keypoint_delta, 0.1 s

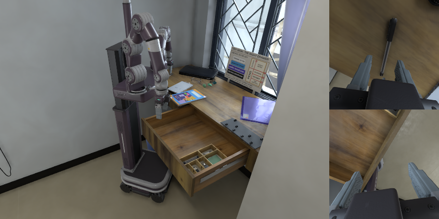R -18 631 968, 1 100 -1, -33 0 -94, 94. L 31 763 1920, 0 100 -2, 83 -1 -56, 48. Base. Camera 1696, 0 54 84, 100 1 0

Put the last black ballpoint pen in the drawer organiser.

R500500500500500501500500501 L510526505484501512513500493 B500500500
